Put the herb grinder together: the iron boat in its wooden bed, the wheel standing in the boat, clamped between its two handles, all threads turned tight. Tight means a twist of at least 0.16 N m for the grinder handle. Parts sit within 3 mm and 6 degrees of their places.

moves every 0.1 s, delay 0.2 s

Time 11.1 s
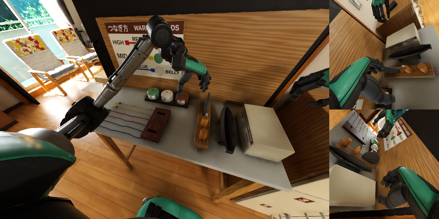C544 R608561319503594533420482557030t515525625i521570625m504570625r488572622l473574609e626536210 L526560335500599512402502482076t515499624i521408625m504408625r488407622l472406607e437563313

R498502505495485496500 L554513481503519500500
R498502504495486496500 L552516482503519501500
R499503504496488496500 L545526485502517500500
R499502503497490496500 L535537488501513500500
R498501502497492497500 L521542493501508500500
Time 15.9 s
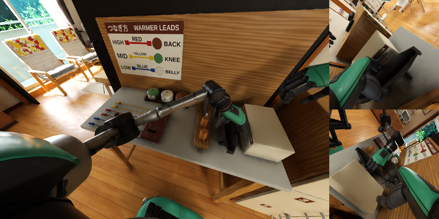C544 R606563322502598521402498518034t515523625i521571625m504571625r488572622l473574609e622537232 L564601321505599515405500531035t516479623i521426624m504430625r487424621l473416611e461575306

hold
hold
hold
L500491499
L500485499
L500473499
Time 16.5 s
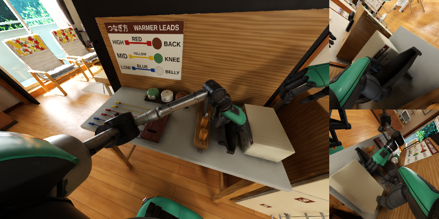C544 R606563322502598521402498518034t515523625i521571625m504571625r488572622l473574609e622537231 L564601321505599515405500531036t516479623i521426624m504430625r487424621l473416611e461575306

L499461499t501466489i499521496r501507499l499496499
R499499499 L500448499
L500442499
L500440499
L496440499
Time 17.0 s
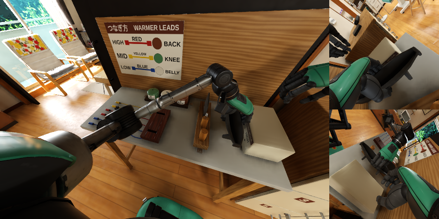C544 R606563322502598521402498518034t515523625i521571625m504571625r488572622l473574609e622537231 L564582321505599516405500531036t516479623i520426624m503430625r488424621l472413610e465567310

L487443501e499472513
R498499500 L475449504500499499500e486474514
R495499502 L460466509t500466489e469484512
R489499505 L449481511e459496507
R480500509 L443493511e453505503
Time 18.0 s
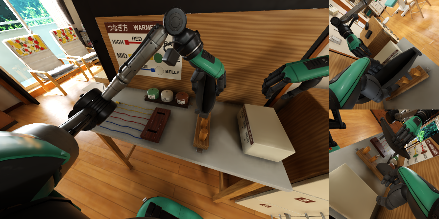C544 R591564331502598521402498518034t515523625i521571625m504571625r488572622l473574609e618537240 L527557328506598516405501530036t516479623i520426624m503430625r488424621l472413610e437559314

R450500527 L446520511
R450500527e479496530 L448524510
R451500527e477495530 L450527509e456509471
R452501527e474496530 L451528509t499466489m501514495
R454509525e473500527 L456530508
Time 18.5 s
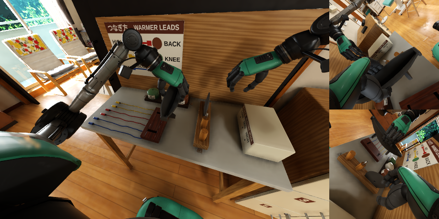C544 R566564345502598520402499518034t515523625i521571625m504571625r488572622l473574609e608536255 L501568333506599516405501530036t516479623i520426624m503430625r488424621l472413610e413563302

R460517522 L464532507
R474526514 L476533504501501500500
R488530507 L487532501
R498525501 L496523500
R500516499 L500514499500500501500
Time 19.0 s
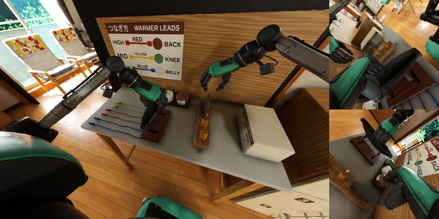C544 R549572354503598520402499518034t515523625i521571625m504571625r488572622l473574609e598538265 L486584336507598516405501531036t514479623i520426624m504431625r488424622l472413610e401564291

R501507499
R500502499 L499499498
L499496499
Lt502466490r500507498
hold
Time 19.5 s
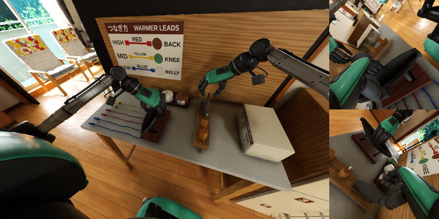C544 R548579354502598520402498518034t515523625i521571625m504571625r488572622l473574609e597542265 L485591337506599516405501531036t514479623i521426624m504431625r488424622l472413610e399565288

hold
L501497499
R500498498
hold
L500497499
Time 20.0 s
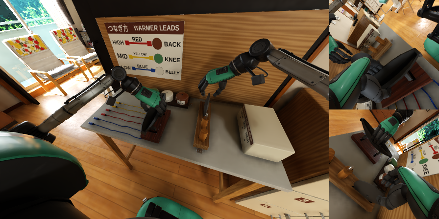C544 R548579354502598520402498518034t515523625i521571625m504571625r488572622l473574609e598542264 L485591337506599516405501531036t514479623i520426624m504431625r488424621l472413610e399565288

hold
hold
R501503499 L500499498499500499500
R501508499 L500502498498500499500
R501516499 L500506498
R501521500 L500507499499500500500
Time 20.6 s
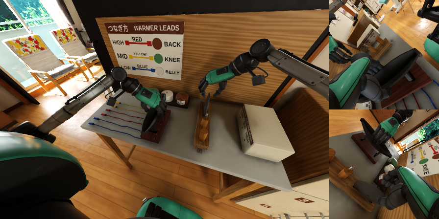C544 R549580354502598520402498518034t515523625i521571625m504571625r488572622l473574609e598542264 L485592336507599514405502531036t514479623i520426624m504431625r488424621l472413610e399566288

R501525500 L500507499499500500500
R500524499t500504500i500497500m500497500r500497500l500498500e500508499 L500506499499500499500t503465489r500506499
R500518499t500506499m500498500r500496500l500496500 L500506498
R500511499t501518496i500491498m500495499 L500504498
Rt500503499i500498499m500499499 L500501499
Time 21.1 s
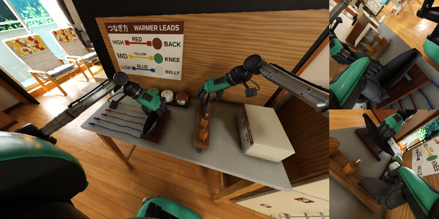C544 R549590354502598520402498518030t515525625i521569625m504570625r488570622l473573609e597546264 L485597336507599512405503531036t515479623i520426624m504431625r487425621l472413610e399567287

R500501499t500496501i500501500m500499500
Rt499491502
Rt500498501i500500501m500498501r500497500l500497500
Rt500504500i500497500m500495500r500495500l500495500
Ri500496500m500495500r500495500l500495500
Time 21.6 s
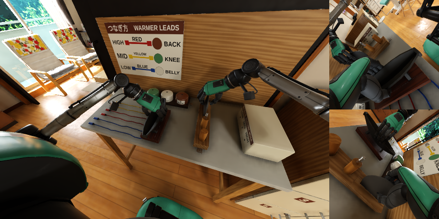C544 R549593354502598520402498518026t515526624i521567625m504567625r488567622l472569609e597547264 L485598336507599512405503531035t515479623i520426624m504431625r487424621l472413610e399567287

Rt500505500i500495500m500495500r500495500l500494500
Ri500496500m500495500r500495500l500494500
Rt500499500i500495500m500495500r500495500l500494500
Rt500501500i500499500m500499500r500496500
Rt501517495i500493498m500497498
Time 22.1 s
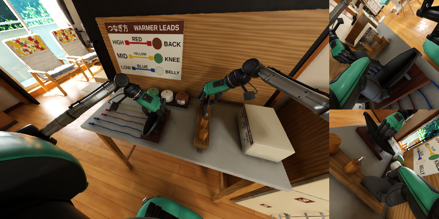C544 R549592354502598521402498518016t515530625i521562626m504560626r488559622l472560609e597547264 L485598336507599512405503531035t514479623i520426624m504431625r487424621l472413610e399567287

Rt503532486i499486494m500494496
Rt505539480i499480491m500490495
Rm501489495r501493497
Rt504535482i499477491m501487495
Rm501487494
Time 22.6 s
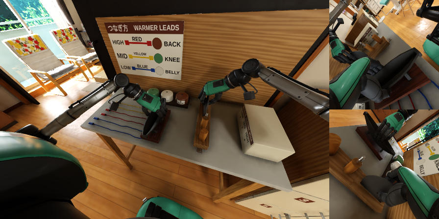C544 R549593354502598521402498518012t516535623i521562625m504561625r487558622l472558609e597547264 L485598336507599512405503531035t514479623i520426624m504431625r487424621l472413610e399567287

hold
hold
hold
Lt503466490r500507498
R499499500
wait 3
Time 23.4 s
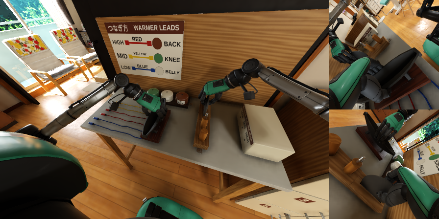C544 R549593354502598520402498518012t516535624i521562626m504560625r488556622l472558609e597547264 L485598336507599512405503531035t514479623i520426624m504431625r487425621l472413610e399567287

L500501499500500500500t501482497i500511499m501507498r500503499
Lt500501500i500501500m500501500r500501500l500499500
Li500499500m500499500r500499500
Lt500501500i500499500m500498500r500498500l500498499
Li500499500m500497500r500497500l500498499
Lt500501500i500498500m500497500r500497500l500497499
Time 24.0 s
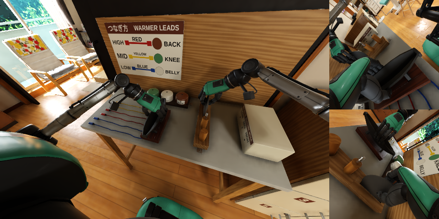C544 R549593354502598520402498518012t516535624i521562626m504560625r488556622l472558609e597547264 L485598336507599512405503531040t514482623i520424625m504430625r487423621l472412610e399567287

Lt501509501i500491500m500488500r500492500l500493498
Rt502535482m501488495 Lt501513501i501487500m500486500r500492501l500492497
Lt501510501i501491501
Lt500503500i500499500l500498499
Lt500499500i500503500
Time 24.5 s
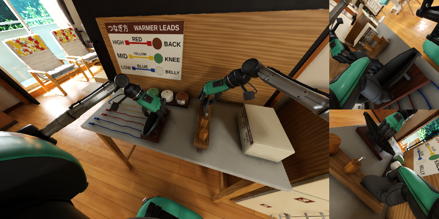C544 R549593354502598520402498518012t516535624i521562626m505560626r488556622l472558609e597547264 L485598336507599512405503531065t515494624i521411625m504415625r487414622l472403606e399567287

Ll500502501
L500497500t500503500i500497500m500496500r501496500l500499500
L500493500
L500484500l500501500
L500473499l500502501
L508470496499495499500m500499500l500502501
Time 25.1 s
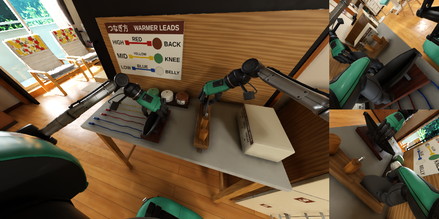C544 R549593354502598520402498518012t516535624i521562626m505560626r488556622l472558609e597547264 L485596336507599512405503531070t515496624i521411625m504411625r488410622l472404606e399567288

L521475490498486499500l500501501
L532483484497478499500t500493500i500507500m500506500r500505500l500506502
L537490482497475500500t500487500i500513500m500512500r500511500l500510501
L538495481497474499500t500487500i500513500m500512500r500511500l500513501
L539497481497474499500t500496500i500505500m500505500r500505500l500506500
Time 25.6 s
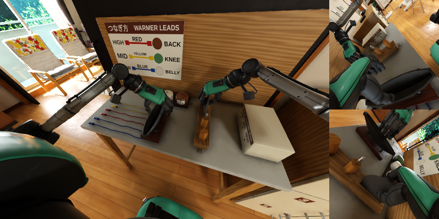C544 R549593354502598520402498518012t516535624i521562626m505560626r488556622l472558609e597547264 L492585333505599511401504515068t515495624i521412625m504411625r488411622l472409608e401566290

L539497481497474499500t500497500i500503500m500504500r500505500l500504500
Rt501535482i499477490m500488494 L539496481497474499500t500501500i500501500m500501500
L538496480497474499500t501493500i500504500m500502500
L538496480497474499500t500501500i501500500m501500500
L538496481497474499500t500492499i500504500m500503500
